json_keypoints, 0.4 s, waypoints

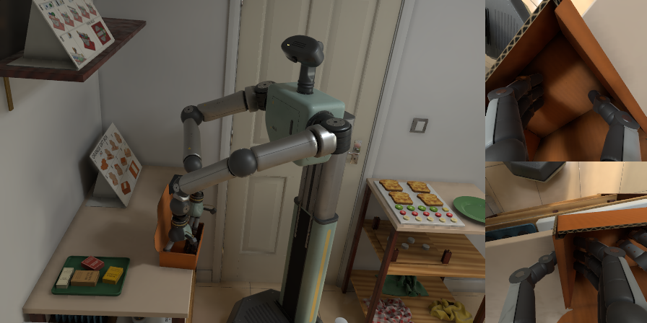R 468 -113 886, 14 0 -99, 51 86 8, 17, tips 0 -17 144, 23 19 146, 0 18 146, -23 17 145. L 561 8 870, -1 -1 -100, 97 23 -1, 72, tips 0 45 145, 23 -44 147, 0 -44 147, -23 -44 147. Base. Camera 1047 1286 1972, -45 -78 -44, -88 46 8
{"right": {"points": [450.7, -113.2, 1004.5, 458.4, -129.0, 884.4, 477.4, -96.9, 887.2], "thumb": [0.0, -17.2, 143.5], "index": [23.0, 18.9, 145.9], "middle": [0.0, 18.0, 145.7], "ring": [-23.0, 17.1, 145.2]}, "left": {"points": [562.2, 8.6, 990.0, 605.9, 18.5, 869.6, 516.4, -2.6, 870.4], "thumb": [0.0, 45.4, 144.9], "index": [23.0, -44.4, 146.5], "middle": [0.0, -44.2, 146.6], "ring": [-23.0, -44.3, 146.6]}, "base": [0.0, 0.0, 0.000]}

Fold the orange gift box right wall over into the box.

{"right": {"points": [458.3, -113.5, 999.6, 460.9, -128.9, 879.0, 481.1, -94.9, 881.6], "thumb": [0.0, -18.2, 143.6], "index": [23.0, 20.0, 145.9], "middle": [0.0, 19.1, 145.8], "ring": [-23.0, 18.2, 145.2]}, "left": {"points": [559.5, 9.8, 975.1, 607.5, 20.8, 855.6, 514.3, -1.4, 854.5], "thumb": [0.0, 47.5, 145.7], "index": [23.0, -40.2, 147.5], "middle": [0.0, -44.9, 146.6], "ring": [-23.0, -42.0, 147.5]}, "base": [-0.5, 0.1, 0.000]}
